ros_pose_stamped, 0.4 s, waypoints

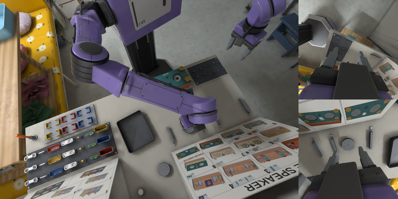R 596 -136 68, -1 0 -100, -21 -98 0, 64. L 466 198 141, 0 0 -100, 100 5 0, 63. Base. Camera 643 -291 685, -36 11 -93, 54 83 -11
right_pose: {position: {x: 0.5960, y: -0.1361, z: 0.0675}, orientation: {x: -0.994, y: 0.107, z: 0.006, w: 0.001}}
right_gripper: {position: 0.0635}
left_pose: {position: {x: 0.4659, y: 0.1977, z: 0.1412}, orientation: {x: -0.691, y: -0.723, z: 0.001, w: 0.000}}
left_gripper: {position: 0.0630}
base: {forward: 0.0000, left: 0.0000, turn_left: 0.000}

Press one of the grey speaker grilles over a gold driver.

right_pose: {position: {x: 0.6001, y: -0.1374, z: 0.0527}, orientation: {x: -0.994, y: 0.107, z: 0.000, w: 0.001}}
left_pose: {position: {x: 0.4656, y: 0.1979, z: 0.1413}, orientation: {x: -0.691, y: -0.723, z: 0.001, w: 0.000}}
